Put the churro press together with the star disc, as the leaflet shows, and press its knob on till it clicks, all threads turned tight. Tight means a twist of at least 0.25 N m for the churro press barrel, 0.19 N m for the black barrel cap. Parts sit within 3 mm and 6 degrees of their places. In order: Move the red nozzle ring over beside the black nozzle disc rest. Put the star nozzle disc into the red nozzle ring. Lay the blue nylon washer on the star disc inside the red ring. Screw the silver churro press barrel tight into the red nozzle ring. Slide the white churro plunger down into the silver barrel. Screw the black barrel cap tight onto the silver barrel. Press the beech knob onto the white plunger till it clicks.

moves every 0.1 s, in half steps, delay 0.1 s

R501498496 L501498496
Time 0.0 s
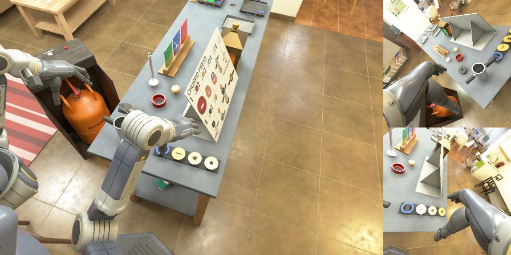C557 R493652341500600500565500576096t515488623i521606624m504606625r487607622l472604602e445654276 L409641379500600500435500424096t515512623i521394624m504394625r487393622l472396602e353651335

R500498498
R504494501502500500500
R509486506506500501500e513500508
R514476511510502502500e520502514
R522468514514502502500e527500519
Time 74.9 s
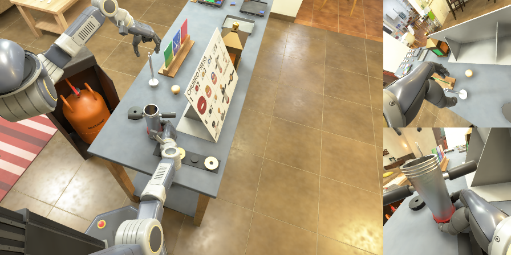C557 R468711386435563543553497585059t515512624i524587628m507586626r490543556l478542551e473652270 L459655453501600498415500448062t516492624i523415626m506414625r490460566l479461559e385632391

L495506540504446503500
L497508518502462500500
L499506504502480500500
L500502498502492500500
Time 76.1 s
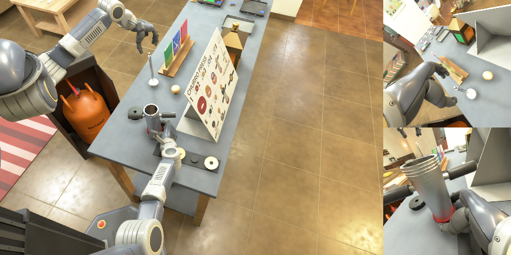C557 R468711386435563543553497585059t515512624i523587628m507586626r490543556l478542551e473652270 L459657459500600500435500424062t516492624i523415626m506414625r490460566l479461559e386633391

L501526496500500502500
L501532496t500495500i500504500m500505500
Rt502536491m499471493 L501532496t500496500i500505500m500505500
L499534496t500496500i500505500m500505500
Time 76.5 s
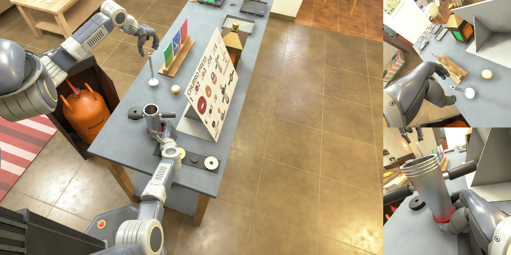C557 R468711386435563543553497585059t515512624i523587628m507586626r490543556l478542551e473652270 L459663459499600499435499424053t515487624i523419626m506419625r490460566l479461559e386634390

L497532495t500496500i500505500m500505500e506520487
L498528498t500496500i500505500m500505500
L498520498t500496500i500506500m500505500
L499510496t500496500i500506500m500505500
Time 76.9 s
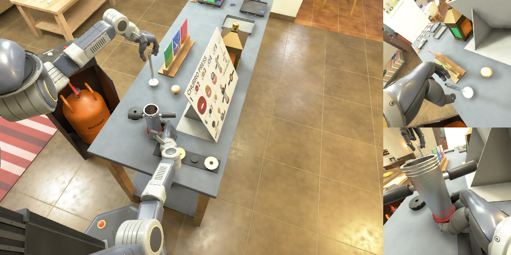C557 R468711386435563543553496585059t516512624i523587628m507586626r490543556l478542551e473652270 L459670458499600499435499424040t515482624i523427626m506427625r490460566l479461559e387638387

Lt500496500i500506500m500505500
Lt500496500i500506500m500505500
Lt500496500i500506500m500505500
Lt500496500i500506500m500505500
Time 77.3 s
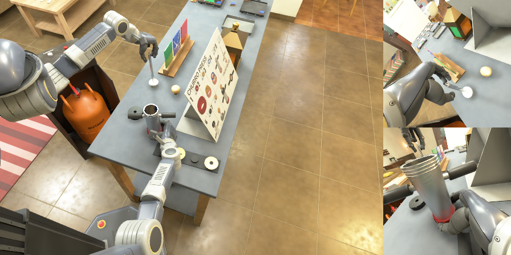C557 R468711386435563543553496585059t516512624i523587628m507586626r490543556l478542551e473652270 L459671458499600500435499424029t515477624i523434626m506433625r490460566l479461559e387639387

Lt500495500i500506500m500505500
Lt500495500i500506500m500505500
Lt500495500i500506500m500505500
Lt500495500i500506500m500505500
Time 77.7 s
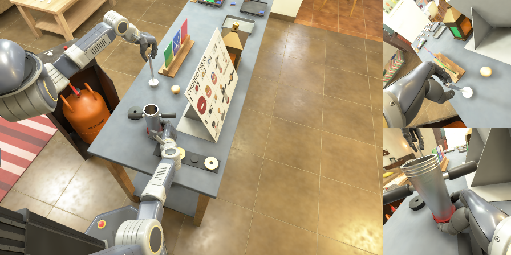C557 R468711386435563543553496585059t516512624i523587628m507586626r490543556l478542551e473652270 L459671458499600500435499424018t515473624i523440626m506438626r490460566l479461559e387639387

Lt500495500i500506500m500505500
Lt500495500i500507500m500505500
Lt500495500m500506500
Lt500499500i500503499m500506500
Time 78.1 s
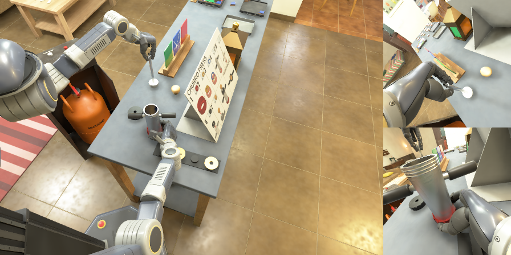C557 R468711386435563543553496585059t516512624i523587628m507586626r490543556l478542551e473652270 L459670458499600500435499424006t515467625i524447627m506445626r490460566l479461559e387639387

Lt500496499i499504498m500501499
Lt501492497i499506498m500501498r500500498l500500499
Lt501490497r500500497l501500497
Lm500502498
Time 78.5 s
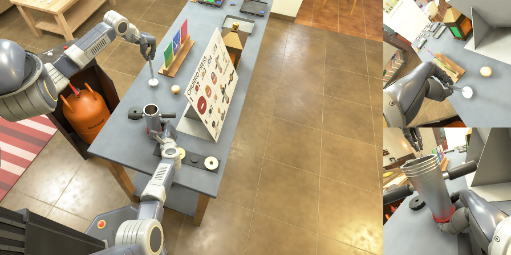C557 R468711386435563543553496585059t516512624i523587628m507586626r490543556l478542551e473652270 L459671458499600500435499424003t515466624i525448626m506446625r490460564l479461558e387639387

Li498506498m500504498r500500497l501499497
Lr500500497l501500497
Lt502492498
L498496498m500503499r500500497l500500498
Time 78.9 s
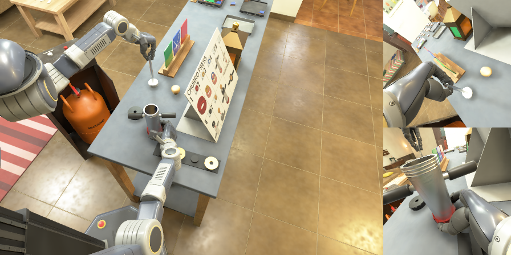C557 R468711386435563543553496585059t516512624i523587628m507586626r490543556l478542551e473652270 L459671458499600500435499424003t515466624i525449626m506447625r490460561l479461555e387639387

L498484498
L499468496
L499450492500502500500r500499498l500499498
L501436484500504500500
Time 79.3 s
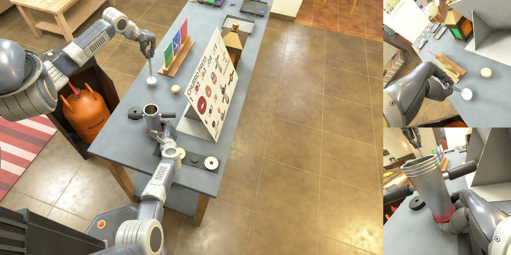C557 R468711386435563543553496585059t516512624i523587628m507586626r490543556l478542551e473652270 L459665458499600500435499424003t515466624i525449626m506446625r490460559l479460553e387636389

L504428464500508500500t502490497i498507497m500504498
L506426440500512500500t502489497r499499499l500499499
L508428418500512500500t503488496i497507497r499499499e488492498
L509430402500512500500m499505498l500499499e495500495
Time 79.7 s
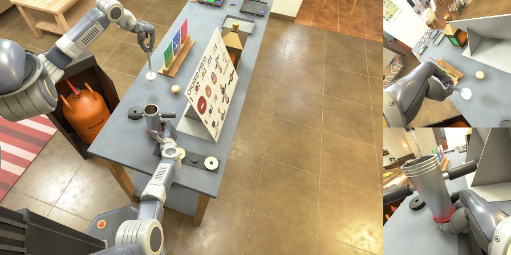C557 R468711386435563543553496585059t516512624i523587628m507586626r490543556l478542551e473652270 L461649447499600500429500429003t515465624i525449626m507446625r490459557l478459551e384632390

L510436392498514500500r500499499e509514495
L511440390498514500500i498508497e512510500
L513442389498512500500e510496510
L513444389500512500500e509484516
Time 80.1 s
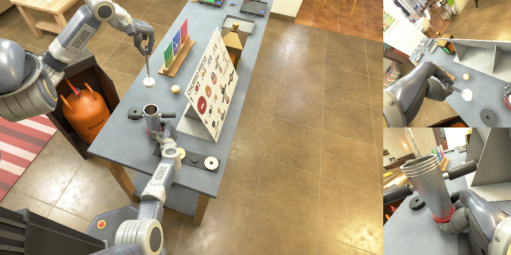C557 R468711386435563543553496585059t516512624i523587628m507586626r490543556l478542551e473652270 L464636423500600500423500437002t516465624i525448626m506447625r490458556l478458551e385634390

L513448389500514500500
L513452391498514502500e511462530
L511462400498512502500
Ri500491500m499472492 L509470414498512500500
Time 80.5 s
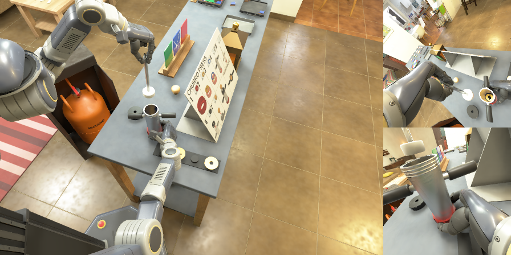C557 R468711386435563543553496585059t516512624i523587628m507586626r490543556l478542551e473652270 L466626401499600501417500444002t516465624i525449626m506447625r490458556l478458551e387627395

L506480430498512500500
L505490446498510500500e525498510
L504500464498506500500e520508503
L502506478498504500500
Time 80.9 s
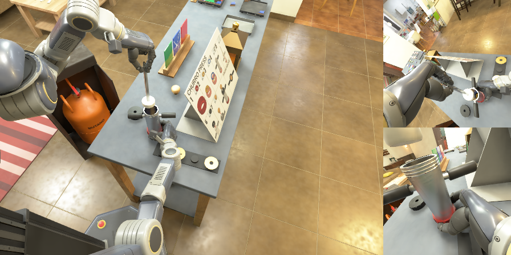C557 R468711386435563543553496585059t516512624i524587628m506586626r490543556l478542551e473652270 L468625389500600500413500450002t516465624i525449626m506447625r490458556l478458551e392626398

hold
L499500496500502500500
hold
hold
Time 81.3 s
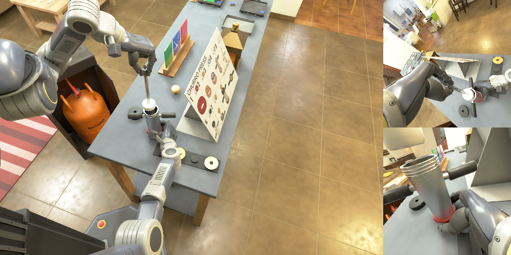C557 R468711386435563543553496585059t516512624i524587628m506586626r490543556l478542551e473652270 L468625388500600500413500452002t516465624i525449626m506447625r490458556l478458551e392626397

L501502496t501490497i497509497m500504498r500499499
L501504496
L503506496
L503508496
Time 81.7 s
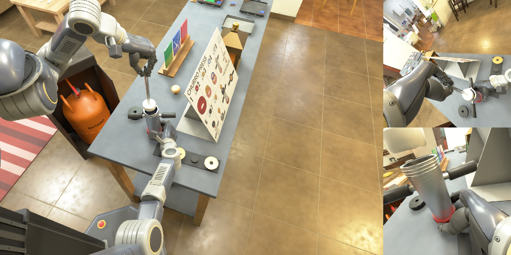C557 R468711386435563543553496585059t516512624i524587628m506586626r490543556l478542551e473652270 L468626388500600500413500451002t515465624i524450626m506447625r490457556l478458551e392627397

L503508494
L501510496
L501514496
L499518496
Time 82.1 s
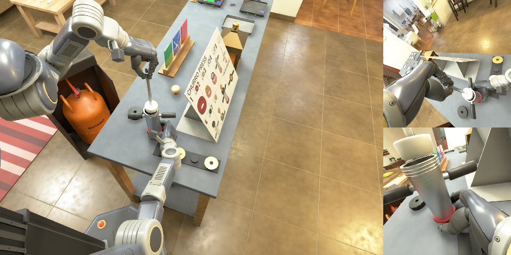C557 R468711386435563543553496585059t516512624i524587628m506586626r490543556l478542551e473652270 L469630388500600499413500451002t515465624i524450626m506447625r490457556l478458551e391629395

L496530497
L494548497500500500500
L490574500499500496500t502488496i498504498m500502499e465576423
L484590499499500492500i499501499m500504498
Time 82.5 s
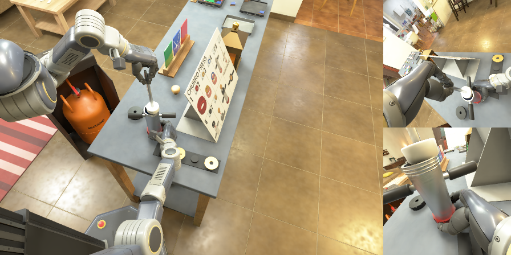C557 R468711386435563543553497585059t516512624i524587628m506586626r490543556l478542551e473652271 L468639388502600500413501451000t517465624i523455624m506446625r490457556l478458551e386638387

L486594498499500494500t499488497i500499501
L492594497501500496500t498491497i500501499
L496586497
L498572498t500494498i499504498m500501500
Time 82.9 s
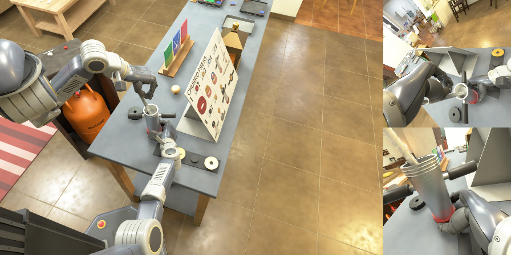C557 R468711386435563543553496585059t516512624i524587628m506586625r490543556l478542551e473652270 L467659388505600499413504451000t516460622i524452625m506450623r490457556l478458551e380654361

L499552496
L499532496
L501522494t499500502i500498501m501499502r500503511l501503509
L505520497
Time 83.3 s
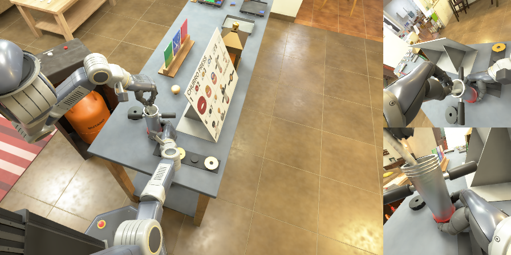C557 R468711385436563543553496585059t516513624i524587628m506586626r490543556l478542551e473652271 L466665388505600501413504451000t516459623i524451625m506450623r490457556l478459551e378655354

Lt499499501
Lt499500500i500502499
L505516497t499498499i499503499m500501499r500499500
L505498497t499504500i500496500m500495500r500500499
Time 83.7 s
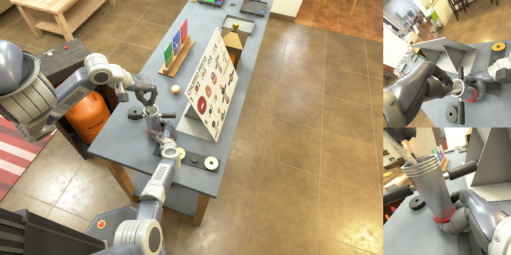C557 R468711385435563543553496585059t516512624i524587628m506586625r490543556l478542551e473652271 L466665388504600501413504451000t516459624i524449625m507449625r490460566l479461560e379656355

L505474497t499515501i502485501m501483501
L502440498t499522500i502477500m500480501r500501500
L499412496t500519500i500484500m499480500r500500501
L497400493i498487499
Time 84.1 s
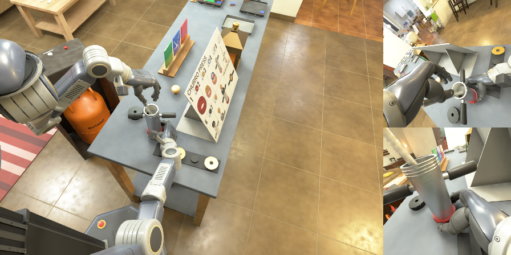C557 R468711386435563543553496585059t516512624i524587628m506586625r490543556l478542551e473652270 L467654388504600500413504451033t515478625i525430626m507430626r490460566l479461560e382652366

L497398493
L493408495501504496500t500502500m500498500
L485426495501510494500
L474456496502520490500
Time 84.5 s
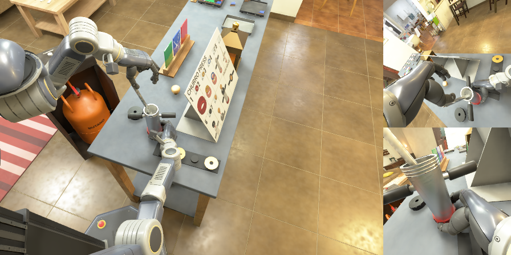C557 R468711386435563543553496585059t516512624i524587628m506586625r490543556l478542551e473652270 L466636388507600500412506453044t515482624i523424625m506424625r490460566l479461560e385642382

L468482499504528487500e459520452
L462496499505532483500e451530429
L460500499507532483500e460532424
L460502499507532483500e470528428
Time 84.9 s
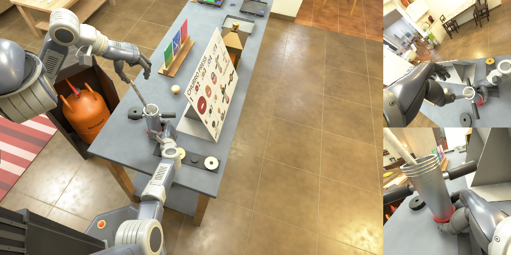C557 R468711386435563543553496585059t516512624i524587628m506586625r490543556l478542551e473652270 L459632388517599501405517473044t515483624i523424625m506424625r490460566l479461560e377643375

L462502499505532483500e474518437
L465500502505528485500e484514451
L469500501506524487500e488506465
L478502500504518490500e486500477
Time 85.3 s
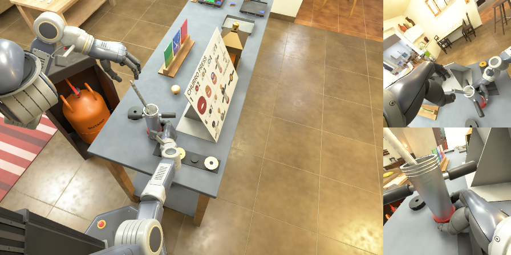C557 R468711386435563543553496585059t516512624i524587628m506586625r490543556l478542551e473652270 L452632389529596500405529495044t515483624i523424625m506424625r490460566l479461560e372648361

L484500499503512494500e486494487
hold
L497500495
L499500496
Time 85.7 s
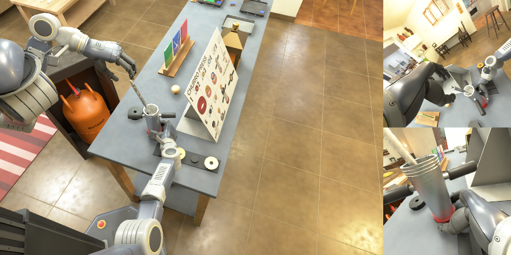C557 R468711386435563543553496585059t516512624i524587628m506586625r490543556l478542551e473652271 L449633389533594499406533503044t515483624i523424625m506424625r490460566l479461560e369648358

hold
L498498498500502500500t500495500i500504500m500504500
L504502503500510502500t500494500m500505500
L509506506499518504500i500504500m500505500
L511508508499522504500t500495500i500504500m500505500
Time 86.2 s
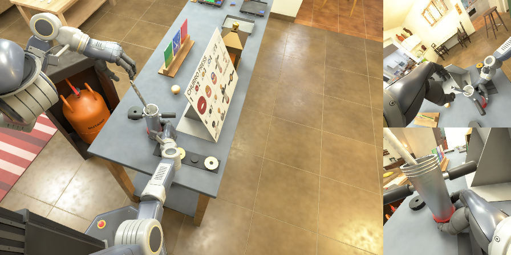C557 R468711386435563543553496585059t516512624i524587628m506586625r490543556l478542551e473652271 L450633389532595497406532508036t515478624i523427625m506428625r490460566l479461560e369646361

L513512506501524504500t500496500i500504500m500505500
L513520504501522504500t500496500i500504500m500505500
L514526500501516504500t500496500i500504500m500505500
L511530498500508502500t500496500i500504500m500505500
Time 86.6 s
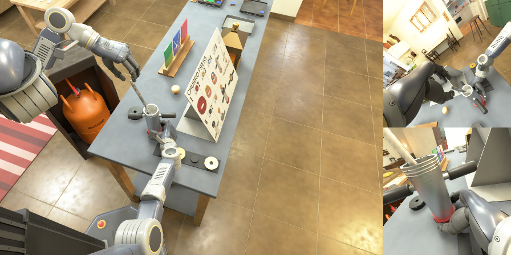C557 R468711386435563543553496585059t516512624i524587628m506586625r490543556l478542551e473652270 L453637391528596492407529523026t515474624i523432625m506434625r490460566l479461560e370644367

L509532495500502500500t500496500i500504500m500505500
L507528493t500496500i500504500m500505500
L505522495t500496500i500504500m500505500
L503512496t500495500i500504500m500505500
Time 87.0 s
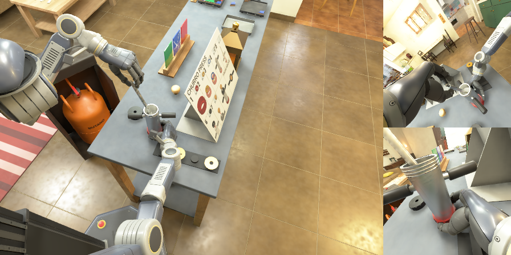C557 R468711386435563543553496585059t516512624i524587628m506586625r490543556l478542551e473652270 L455644391527596492407528525016t515469624i523437625m506440625r490460566l479461560e372648364

Lt500495500i500504500m500505500
Lt500499500i500504500m500505500
Lt500501500i500505500m500505500
Li500505500m500505500
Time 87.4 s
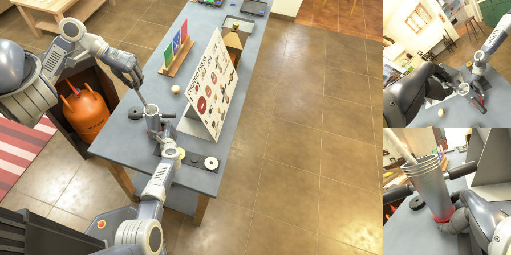C557 R468711386435563543553496585059t516512624i524587628m506586625r490543556l478542551e473652270 L455645391527596492407528525007t515465625i523441625m506445625r490460566l479461560e372648363

L499498496i500505500
Li500505500
Lt500496499i500501500
Lt501491498i499502499m500503498r500500498l500499499
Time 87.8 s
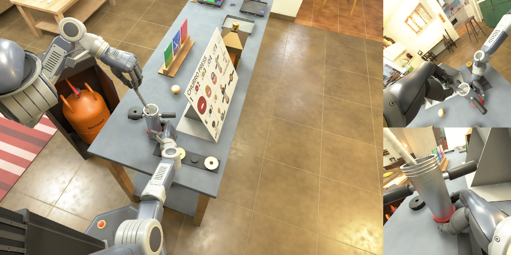C557 R468711386435563543553496585059t516512624i524587628m506586625r490543556l478542551e473652270 L456645391527596492407528525006t515468625i524446626m506449626r490460566l479461560e372648363

Lt501486496i499504498m500505497r500500497l500500497
Li499505497l501500497
L507496495501500506500t501487496i499507497m499506497r500500497l501500497
L515494493504500511500i498508497r500500497l501499497
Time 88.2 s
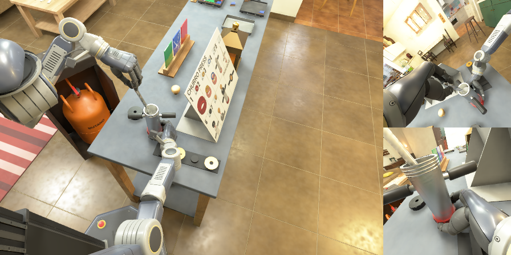C557 R468711386435563543553496585059t516512624i524587628m506586625r490543556l478542551e473652270 L456645390525596492407526525002t515465624i524445625m506451625r490460563l479461557e372647365

L522492492506500513500r500500497
L522492490506500515500i497509497m500502500r500500497l500500498
L522494490504500515500t501489497i498509497m501500501r500500497l500500498
L522496492504500515500l500500498
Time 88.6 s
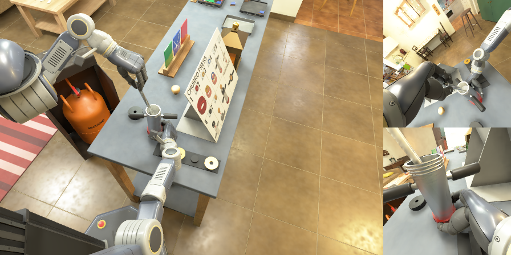C557 R468710386435563543553496585059t517512624i524587628m506586625r490543556l478542551e473652270 L461644389514599495405515526000t515464624i524445626m506454624r490460560l479460554e373641374

L524496492506500515500m500499500r500499498l500499498
L524498490506500515500t501488496r500499498e525476545
L522498492504500515500t501487496i497509496m500501499e530484540
L518496491504500511500t502487496i497511496m500503499r499499499l500499499e531488532
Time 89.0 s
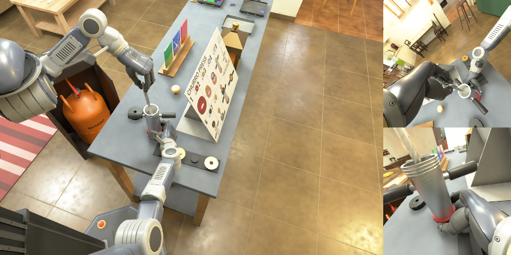C557 R468711386435563543553496585059t516512624i524587628m506586625r490543556l478542551e473652270 L466644388503600498404503527000t515464624i524445626m506452624r491459557l479460552e378636384

L509496493503500507500t502486495m500504498e519494518
Lt503484494i497513495r499499499
Lt503484495r500499499
Lr500498499
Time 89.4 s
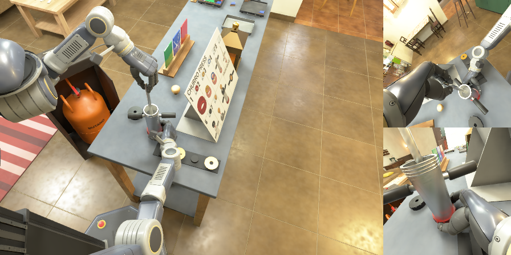C557 R468711386435563543553496585059t516512624i524587628m506586625r490543556l478542551e473652270 L467643388499600499404500527000t515463624i524445626m506453624r490458556l478459551e381635386

L499500496t503485495i497511496m499503499
L498514498
L498528500t502487495i498510496m500502499
L496540499t502487496
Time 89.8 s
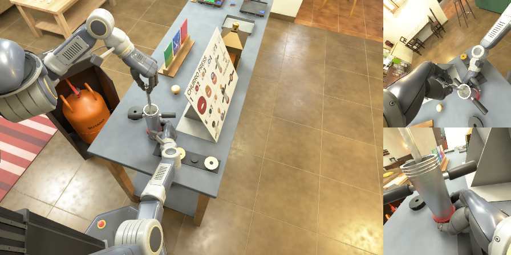C557 R468711386435563543553496585059t516512624i524587628m506586625r490543556l478542551e473652270 L467647388500600499404500527000t515463624i524444626m506453625r490457556l478459551e380637384

L496546497t502488496m500501500
L498548498
L498548498i497511496
L498548498t503488496
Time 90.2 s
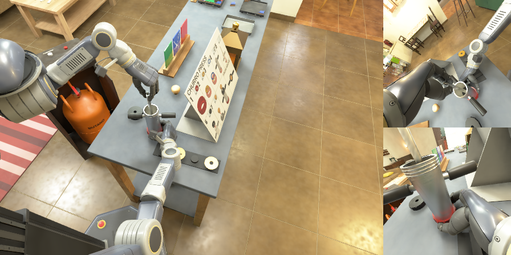C557 R468711386435563543553496585059t516512624i524587628m506586625r490543556l478542551e473652270 L467656388500600499404500527000t515463624i525445626m506453625r490457556l478459551e379642379

L499546496
L501538496
L498530498
L498516498
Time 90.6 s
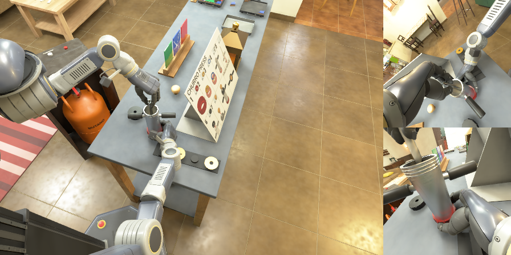C557 R468711386435563543553496585059t516512624i524587628m506586625r490543556l478542551e473652270 L467667388499600499404500527000t515464624i525445626m506453625r490457556l478459551e378647371

hold
hold
Lt502491498i497509497m500500499
L498498498500498500500t501497499i499503499m500501500
L498498498500496500500t500501500i500499500m500499500
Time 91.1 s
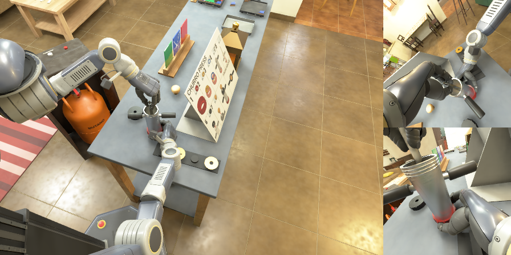C557 R468711386435563543553496585059t516512624i524587628m506586625r490543556l478542551e473652270 L467668388500600499404500527000t515464624i524445626m506453625r490457556l478459551e378647371

Lt500502500i500498500m500498501
L498498498502498500500t500503500i500497500m500496500
L498496498502498500500t500504499i500496499m500495500
L499484496t500511500i500489499m500479500r500502503l500500503
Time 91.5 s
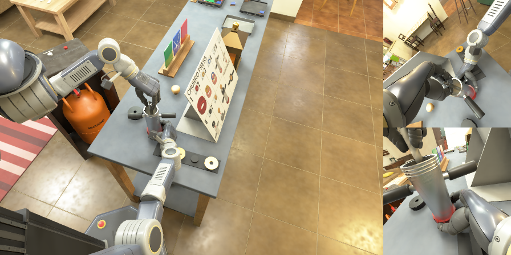C557 R468711386435563543553496585059t516512624i524587628m506586625r490543556l478542551e473652270 L467668388499600500403499524006t515467625i525441626m506451625r490457556l478459551e378647371

L499470496t500518500i499481499m500475500r500501503l500501503
L498454498500502500500t500524500i499478500m500472500r500502506l501502506e507486528
L496442499500500500500t500526500i499476500m500473500r500501504l500501504
L491444503500490500500t501522500i500477500m500475500l500500503
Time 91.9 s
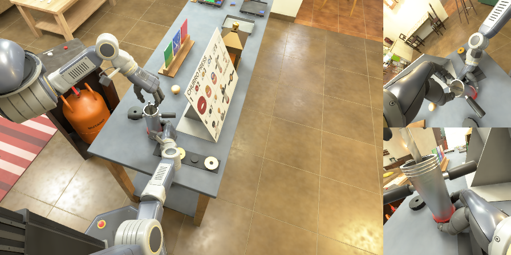C557 R468711386435563543553496585059t516512624i524587628m506586625r490543556l478542551e473652270 L467662388499600500403499524043t515483625i524424626m506426625r490458559l478460554e379645374

L482458511500476500500t500514500r500500502l500500502
L465486528500460498500r500500502
L450518544500448498500r500500502
L438548556500440500500r500500502l501500501
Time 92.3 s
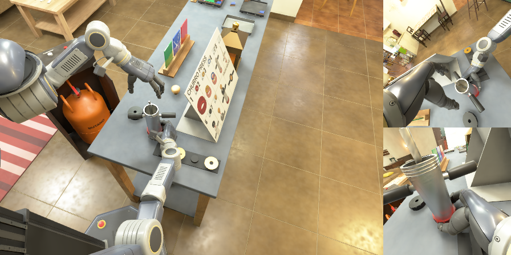C557 R468711386435563543553496585059t516512624i524587628m506586625r490543556l478542551e473652270 L461654393500600500400500502089t515505625i524401626m506402625r490459564l478460558e374645370

L430568563500436500500
L435586560500440500500r500500502e511554386
L445600549502446500500r500501501l500501501e531550392
L461610536502458500500e537542401
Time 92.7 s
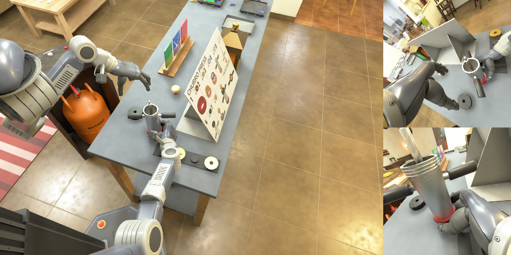C557 R468711386435563543553496585059t516512624i524587628m506586625r490543556l478542551e473652270 L447671407501600499410500457089t515505625i524401626m506401625r490459566l479460559e375656346

L476614522502468500500e536528419
L486602510502480502500
L491582503502488502500
L496558499500494500500
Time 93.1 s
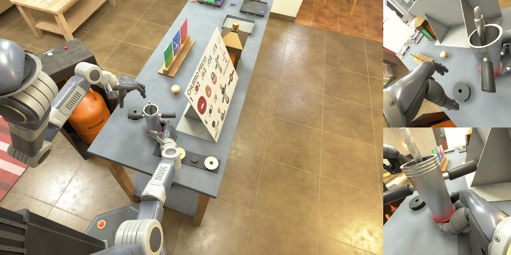C557 R468711386435563543553496585059t516512624i524587628m506586625r490543556l478542551e473652270 L443694411500600500421500439089t515505625i524401626m506401625r490460566l479461560e381660333

L498536498500496500500
L498516498
hold
hold
